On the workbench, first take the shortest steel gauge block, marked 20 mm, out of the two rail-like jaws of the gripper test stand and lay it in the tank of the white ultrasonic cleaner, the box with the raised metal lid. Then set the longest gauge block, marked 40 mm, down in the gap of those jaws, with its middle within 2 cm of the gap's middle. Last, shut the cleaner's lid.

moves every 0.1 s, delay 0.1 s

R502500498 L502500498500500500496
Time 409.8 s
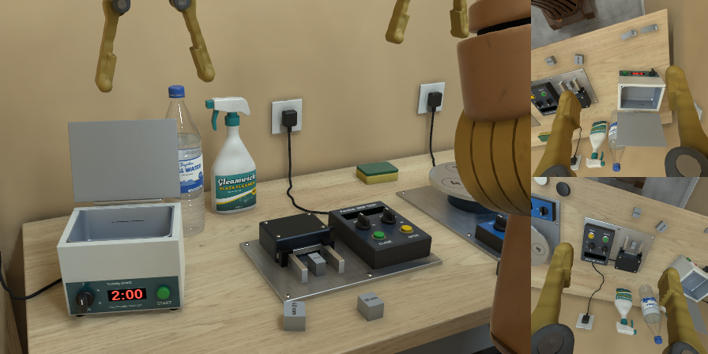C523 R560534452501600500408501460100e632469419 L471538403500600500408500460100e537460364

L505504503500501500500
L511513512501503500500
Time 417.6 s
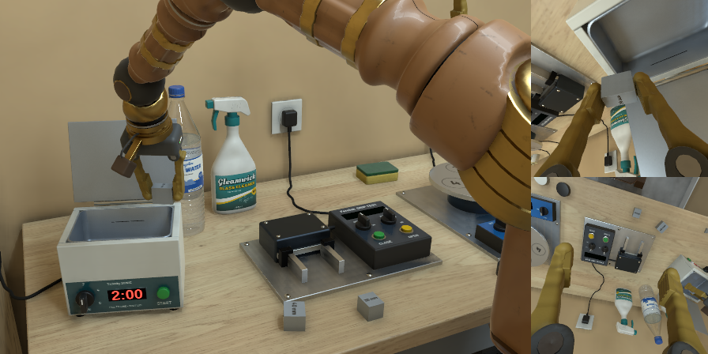C523 R560534452500600500408501460100e632469419 L456599459503595531400501506034e501504390

L469514488500490501500
L484511490
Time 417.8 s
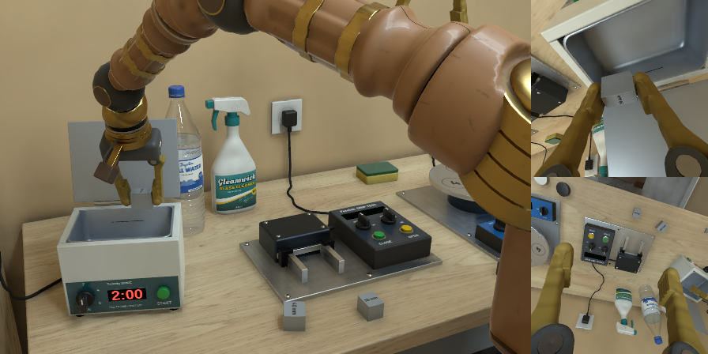C523 R560534452500600500408501460100e632469419 L448601458500595531400501497034e498510390

L494506493
L499501495500499500500
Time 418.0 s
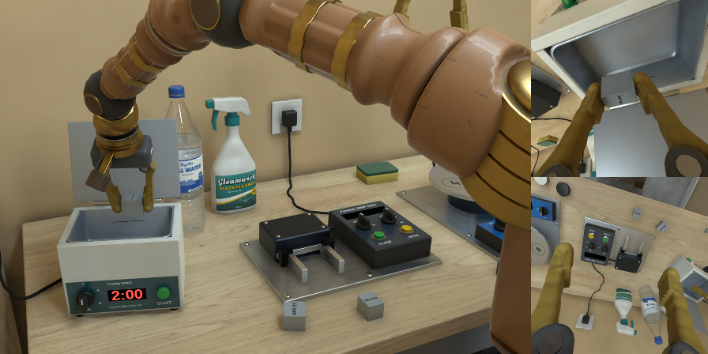C523 R560534452500600500408501460100e632469419 L446603457499595530400501495034e497513390

hold
hold
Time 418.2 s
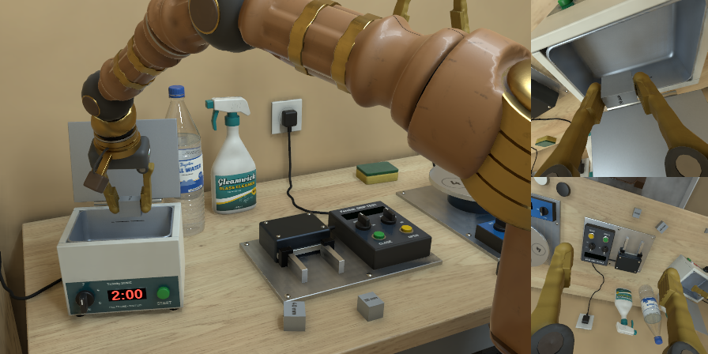C523 R560534452500600500408501460100e632469419 L445603457499595531400500494034e497514390

hold
L505513494
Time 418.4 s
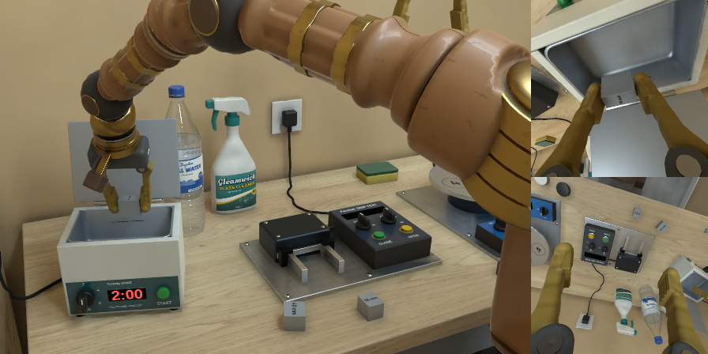C523 R560534452500600500408501460100e632469419 L444603457499595531400500494034e497515390

L505526494
L505537493
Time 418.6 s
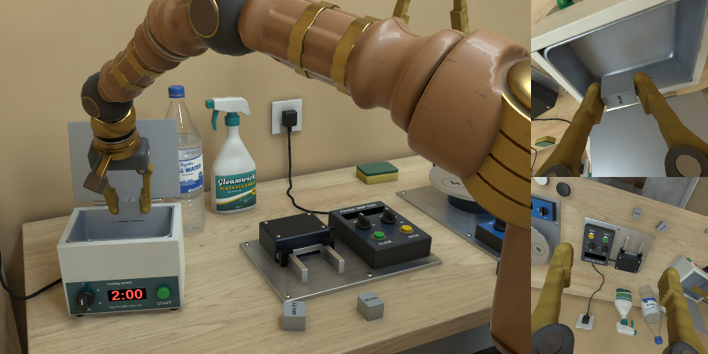C523 R560534452500600500408501460100e632469419 L445605457499595530400501494034e496515390

L504540493
L505536493500499500500
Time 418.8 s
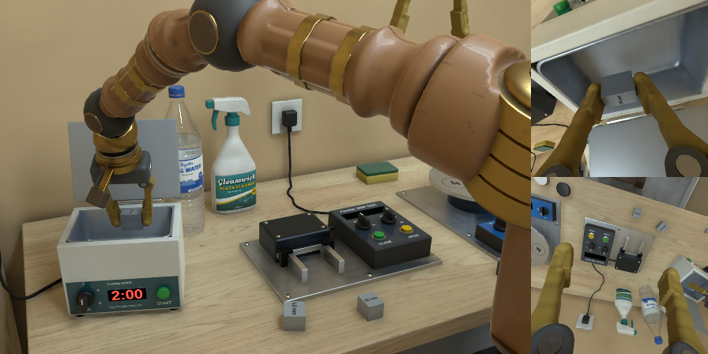C523 R560534452500600500408501460100e632469419 L445611457499595530400501494034e496519391

L506531492
L506524492
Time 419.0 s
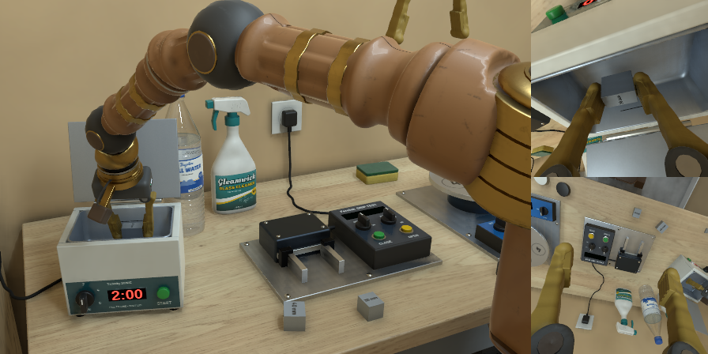C523 R560534452501600500408501460100e632469419 L444617457499595530400501494034e495524391

L507520491
L507513491499500499500
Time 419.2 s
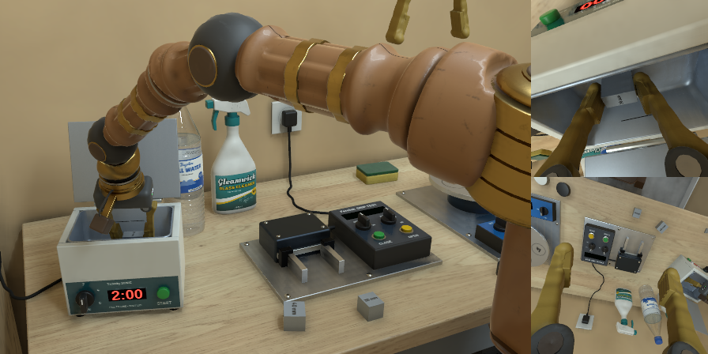C523 R560534452500600500408501460100e632469419 L444621457498595531400500494034e495528392

L507508491499500499514
L508504490499500499511
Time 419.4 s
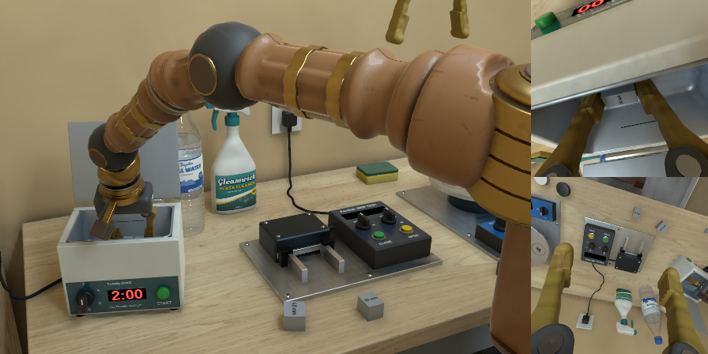C523 R560534452500600500408501460100e632469419 L444623457498595531400500494034e495530392

hold
L509503490
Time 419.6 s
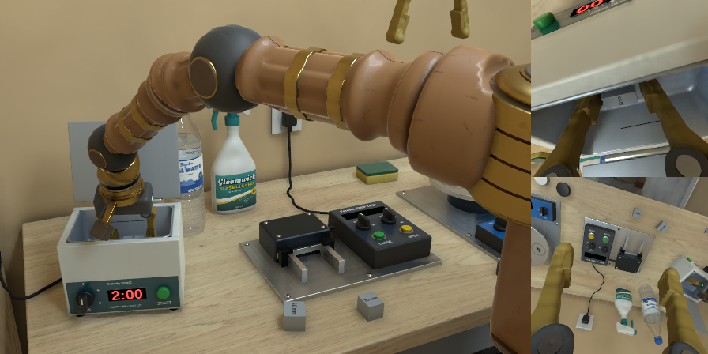C523 R560534452500600500408501460100e632469419 L444623457498595531400500494045e495531392

hold
hold
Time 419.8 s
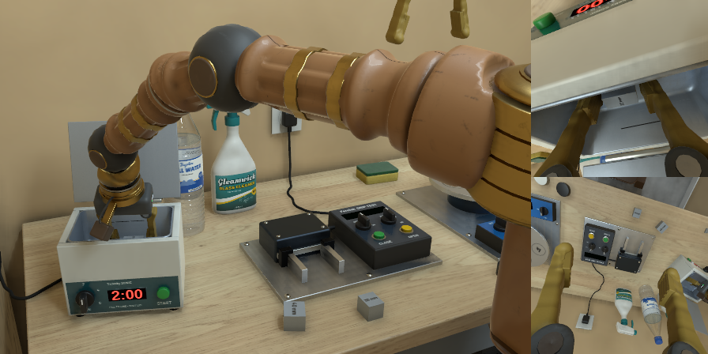C523 R560534452500600500408501460100e632469419 L444623457498595531400500494045e495531392

hold
hold
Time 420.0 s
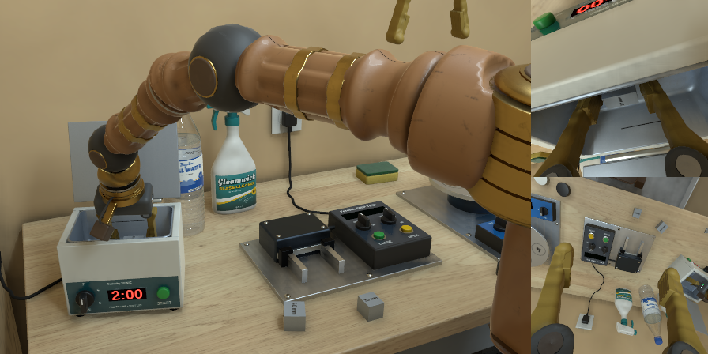C523 R560534452500600500408501460100e632469419 L444623457498595531400500494045e495531392

hold
L509502491
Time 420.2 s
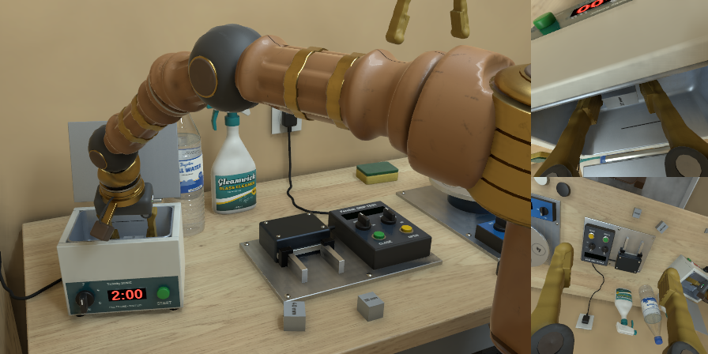C523 R560534452500600500408501460100e632469419 L444623457498595531400500494045e495531392

hold
hold
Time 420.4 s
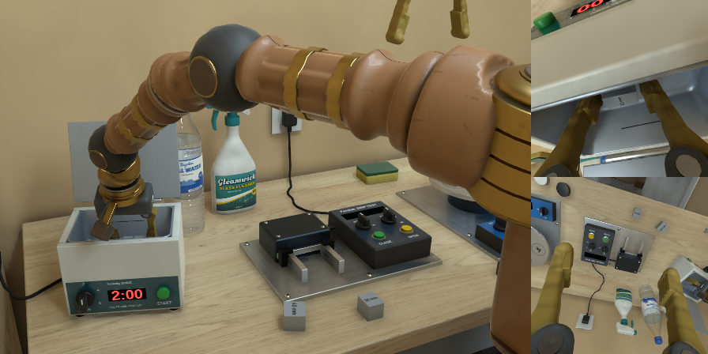C523 R560534452500600500408501460100e632469419 L444623458498595531400500494045e495531392

hold
L508490490
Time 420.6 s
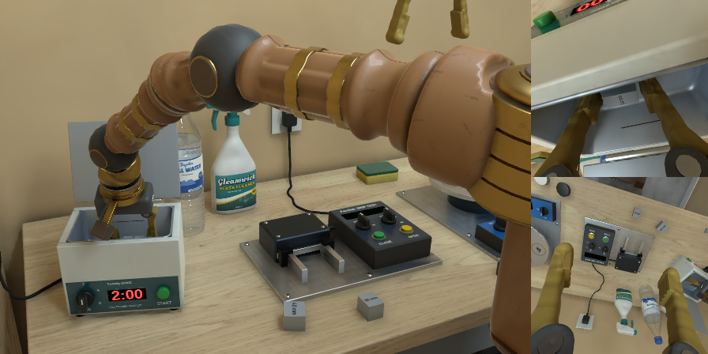C523 R560534452500600500408501460100e632469419 L444623458498595531400500494045e495531392

L507475491
L507456492
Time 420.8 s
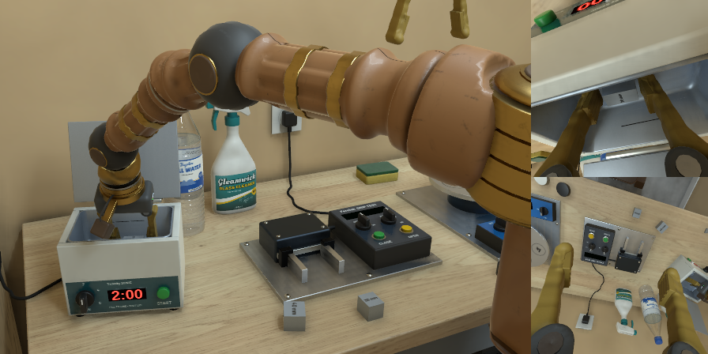C523 R560534452501600500408501460100e632469419 L444621458498595531400500494045e495530392

L510445491498500499500e510479507
L519445489498501500500
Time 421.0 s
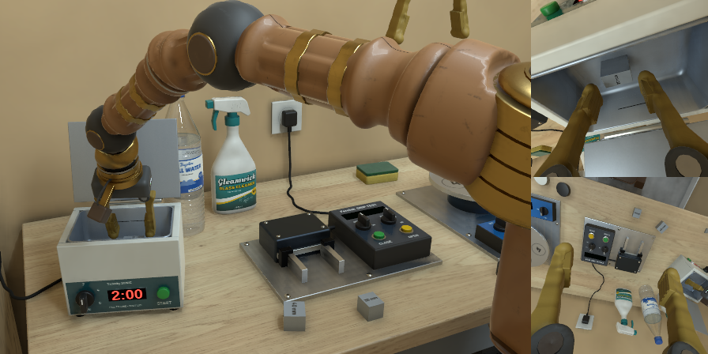C523 R560534452501600500408501460100e632469419 L444613458498595532400500494045e495525391

L531454485496501500503
L546470478495502499500
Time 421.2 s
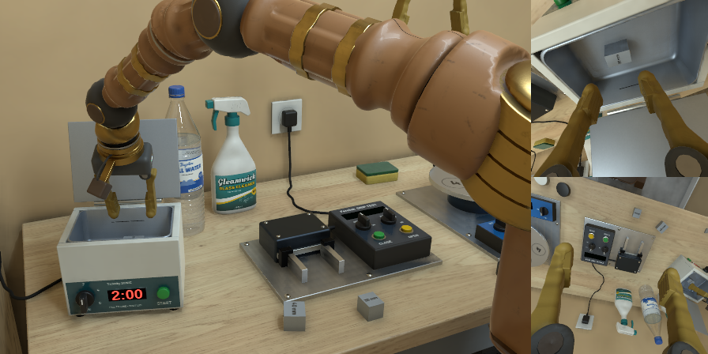C523 R560534452501600500408501460100e632469419 L446604458497595531400499494045e497516391

L557484474494502499504
L563496472493503500500
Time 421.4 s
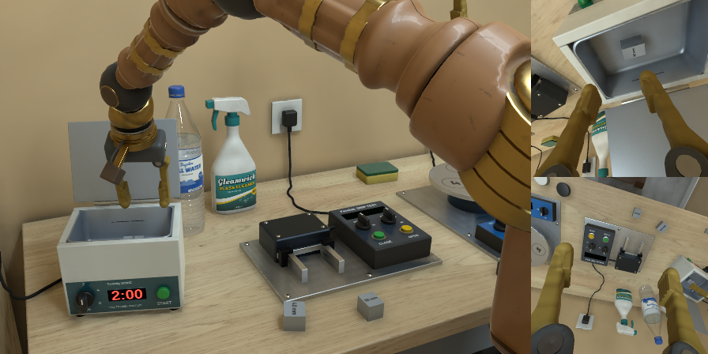C523 R560534452501600500408501460100e632469419 L454600455498596528400500495049e500506390

L565505473493503500500
L566514473493503500500
